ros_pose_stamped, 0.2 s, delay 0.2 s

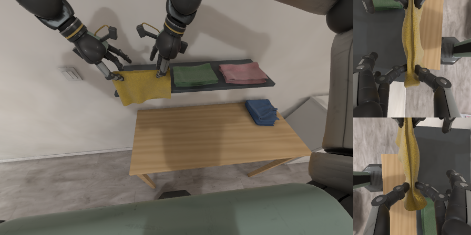R 549 18 515, 14 39 -91, 99 3 16, 8, tips 0 -14 143, 23 78 145, 0 12 146, -23 84 143. L 544 159 514, 12 -38 -92, -99 4 -15, 7, tips 0 11 143, 23 -78 145, 0 -13 146, -23 -78 145. Base. Head -6 52. Camera 130 -7 765, 61 -7 -79, -10 -99 0
right_pose: {position: {x: 0.5494, y: 0.0183, z: 0.5154}, orientation: {x: -0.669, y: -0.713, z: -0.193, w: 0.084}}
right_gripper: {position: 0.0079}
right_thumb: {thumb_x: 0.0000, thumb_y: -0.0135, thumb_z: 0.1429}
right_index: {index_x: 0.0230, index_y: 0.0777, index_z: 0.1449}
right_middle: {middle_x: 0.0000, middle_y: 0.0121, middle_z: 0.1459}
right_ring: {ring_x: -0.0230, ring_y: 0.0839, ring_z: 0.1431}
left_pose: {position: {x: 0.5443, y: 0.1591, z: 0.5136}, orientation: {x: 0.668, y: -0.716, z: 0.186, w: 0.088}}
left_gripper: {position: 0.0068}
left_thumb: {thumb_x: 0.0000, thumb_y: 0.0111, thumb_z: 0.1430}
left_index: {index_x: 0.0230, index_y: -0.0776, index_z: 0.1450}
left_middle: {middle_x: 0.0000, middle_y: -0.0134, middle_z: 0.1461}
left_ring: {ring_x: -0.0230, ring_y: -0.0779, ring_z: 0.1448}
base: {forward: 0.0000, left: 0.0000, turn_left: 0.000}
head: {pan: -0.105, tilt: 0.908}

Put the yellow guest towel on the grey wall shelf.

right_pose: {position: {x: 0.5560, y: 0.0187, z: 0.5146}, orientation: {x: -0.672, y: -0.710, z: -0.195, w: 0.079}}
right_gripper: {position: 0.0000}
right_thumb: {thumb_x: 0.0000, thumb_y: 0.0073, thumb_z: 0.1319}
right_index: {index_x: 0.0230, index_y: 0.0775, index_z: 0.1450}
right_middle: {middle_x: 0.0000, middle_y: -0.0229, middle_z: 0.1239}
right_ring: {ring_x: -0.0230, ring_y: 0.0877, ring_z: 0.1408}
left_pose: {position: {x: 0.5509, y: 0.1596, z: 0.5127}, orientation: {x: 0.670, y: -0.714, z: 0.186, w: 0.081}}
left_gripper: {position: 0.0000}
left_thumb: {thumb_x: 0.0000, thumb_y: -0.0109, thumb_z: 0.1312}
left_index: {index_x: 0.0230, index_y: -0.0781, index_z: 0.1449}
left_middle: {middle_x: 0.0000, middle_y: 0.0225, middle_z: 0.1233}
left_ring: {ring_x: -0.0230, ring_y: -0.0780, ring_z: 0.1447}
base: {forward: 0.0001, left: 0.0000, turn_left: 0.000}
head: {pan: -0.103, tilt: 0.906}
